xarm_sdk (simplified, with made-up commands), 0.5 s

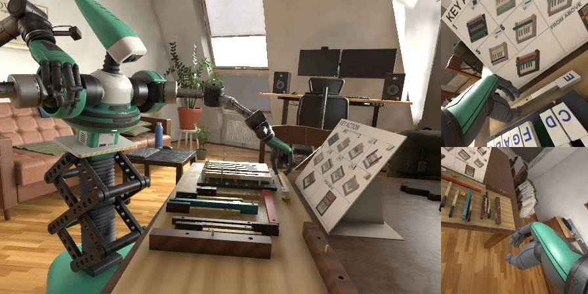R 421 -382 303, 1 0 -100, 100 -1 1, 21, tips 15 29 125, 24 65 126, 7 65 126, -10 40 66, -21 39 60. L 717 278 52, 3 3 -100, -86 -50 -4, 18, tips 15 -30 124, 23 -64 125, 6 -64 125, -10 -40 66, -22 -39 60. Base. Camera 1084 -758 352, -52 83 -20, 84 54 5
right.set_servo_cartesian([421.1, -382.5, 302.9, 179.2, -0.2, 89.3])
right.set_gripper_position(183)
right.move_thumb(15.1, 28.9, 124.9)
right.move_index(24.0, 64.5, 125.7)
right.move_middle(6.5, 64.6, 125.9)
right.move_ring(-9.9, 40.2, 66.2)
right.move_little(-21.0, 39.3, 59.8)
left.set_servo_cartesian([716.8, 278.5, 52.1, -177.5, 0.7, -59.8])
left.set_gripper_position(163)
left.move_thumb(14.7, -30.3, 124.4)
left.move_index(23.5, -63.8, 125.2)
left.move_middle(6.2, -63.5, 125.4)
left.move_ring(-9.8, -39.9, 66.1)
left.move_little(-21.6, -38.9, 59.6)
base.move(0.0, 0.0, 0.0)

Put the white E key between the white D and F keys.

right.set_servo_cartesian([421.0, -382.5, 303.0, 179.2, -0.2, 89.3])
right.set_gripper_position(185)
right.move_index(24.0, 64.9, 125.6)
right.move_ring(-9.9, 40.3, 65.5)
right.move_little(-21.7, 39.4, 59.4)
left.set_servo_cartesian([718.2, 279.2, 31.6, -177.5, 1.4, -60.5])
left.set_gripper_position(164)
left.move_thumb(14.5, -30.3, 124.4)
left.move_index(23.5, -63.9, 125.2)
left.move_middle(6.2, -63.8, 125.9)
left.move_ring(-10.0, -40.0, 66.5)
left.move_little(-21.1, -39.0, 60.0)
base.move(0.0, 0.2, 0.0)
